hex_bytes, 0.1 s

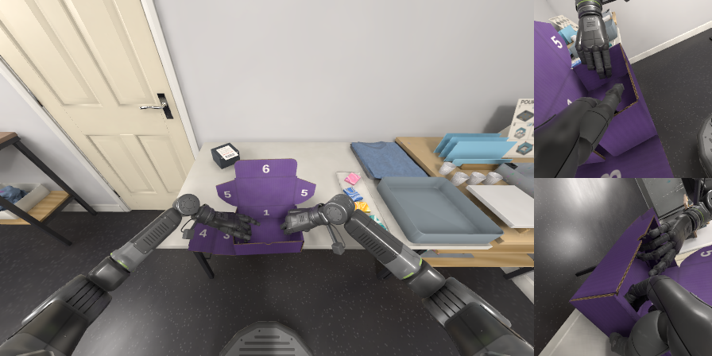R 105 597 356, 3 94 35, -100 5 -6, 21, tips 15 28 123, 22 66 123, 6 64 121, -10 44 65, -21 39 57. L -115 615 323, 19 97 -18, -97 15 -19, 0, tips 55 -104 74, 21 -84 125, 4 -93 125, -18 -143 99, -40 -121 88. Base. Head 0 41. Camera 1408, 0 68 73, 100 0 0

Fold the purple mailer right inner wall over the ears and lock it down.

7F97F37F97E680180DF0580481B7F08008008008027EB7FD7FE8108008008077F28008008008058107F8FFF800800800800800800800800800800800800800800800800800800800800
